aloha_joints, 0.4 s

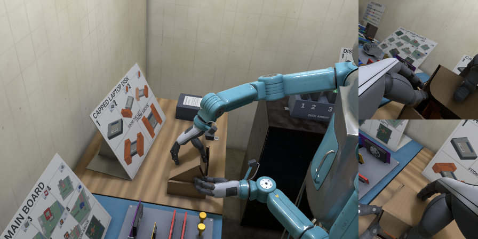R joints 75 -1 -73 60 53 -72 55, 559 71 118, -29 17 -94, 95 15 -27, 87, tips 14 -4 124, 21 96 125, 5 99 125. L joints 6 13 -42 101 -72 -58 157, 507 122 86, 90 -36 -26, -41 -90 -17, 4, tips 17 -40 125, 21 -60 127, 4 -56 127. Torso joints 324. Base. Camera 390 929 939, 20 -78 -59, -95 -30 7
[0.107, 0.218, -0.726, 1.756, -1.259, -1.012, 2.732, 0.04, 0.017, -0.040, 0.125, 0.021, -0.060, 0.127, 0.004, -0.056, 0.127, 1.311, -0.010, -1.267, 1.050, 0.926, -1.250, 0.952, 0.90, 0.014, -0.004, 0.124, 0.021, 0.096, 0.125, 0.005, 0.099, 0.125, 0.324, 0.000, 0.000, 0.000]

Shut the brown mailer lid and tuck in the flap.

[0.016, 0.241, -0.745, 1.864, -1.288, -1.044, 2.700, 0.12, 0.017, -0.035, 0.125, 0.021, -0.064, 0.126, 0.004, -0.061, 0.126, 1.313, -0.015, -1.264, 1.039, 0.930, -1.258, 0.953, 0.71, 0.017, 0.005, 0.126, 0.021, 0.093, 0.125, 0.004, 0.098, 0.126, 0.324, 0.000, 0.000, 0.000]
